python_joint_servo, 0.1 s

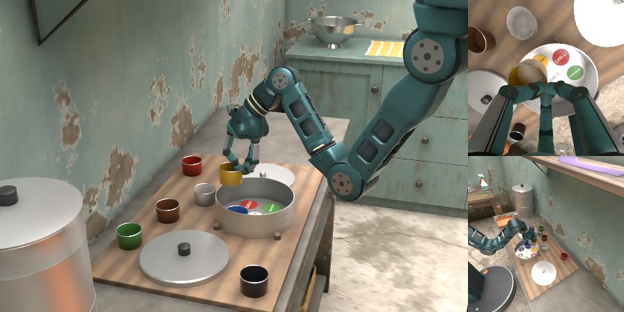R joints 6 21 119 27 -101 155, 505 13 144, 8 5 -100, -83 -55 -10, 0, tips 0 -10 151, 5 3 150, -6 4 150. Torso joints 620. Base. Camera -213 1035 758, 53 -73 -42, -81 -59 -1
arm.servo_j([0.105, 0.364, 2.084, 0.476, -1.756, 2.711])
arm.gripper.move(0.000)
arm.move_thumb(0.000, -0.010, 0.151)
arm.move_index(0.005, 0.003, 0.150)
arm.move_middle(-0.006, 0.004, 0.150)
torso.move(0.620)
base.move(0.000, 0.000, 0.000)

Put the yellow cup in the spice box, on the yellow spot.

arm.servo_j([0.104, 0.358, 2.072, 0.475, -1.767, 2.703])
arm.gripper.move(0.018)
arm.move_thumb(0.000, 0.012, 0.138)
arm.move_index(-0.014, -0.011, 0.134)
arm.move_middle(0.012, -0.010, 0.135)
